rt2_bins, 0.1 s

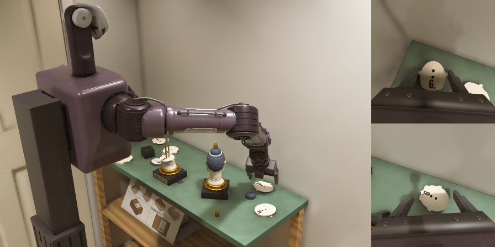R 655 -229 48, 45 21 -87, 42 -91 0, 94. L 634 515 28, 48 14 -87, 27 -96 0, 70. Base. Camera -513 -1117 948, 60 69 -41, 75 -66 -3

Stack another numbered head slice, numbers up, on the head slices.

0 128 128 128 128 128 128 37 123 118 140 128 128 126 107 128 128 128
